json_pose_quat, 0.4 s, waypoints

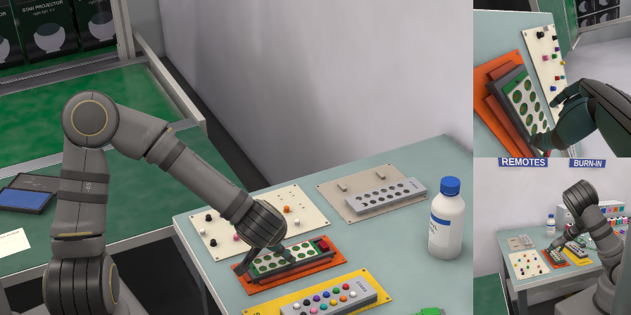R 443 3 37, 50 -8 -86, 20 98 2, 32, tips 13 9 104, 13 70 106, 6 36 62. Base. Camera -159 -921 965, 41 73 -55, 84 -53 -8
{"arm": {"position": [0.443, 0.003, 0.037], "rotation": [0.262, 0.098, 0.960, -0.016], "gripper": 0.032, "thumb": [0.013, 0.009, 0.104], "index": [0.013, 0.070, 0.106], "middle": [0.006, 0.036, 0.062]}, "base": [0.000, 0.000, 0.000]}

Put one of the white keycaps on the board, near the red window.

{"arm": {"position": [0.486, 0.035, 0.052], "rotation": [0.148, 0.188, 0.971, -0.020], "gripper": 0.012, "thumb": [0.013, 0.022, 0.105], "index": [0.013, 0.056, 0.106], "middle": [0.006, 0.036, 0.061]}}
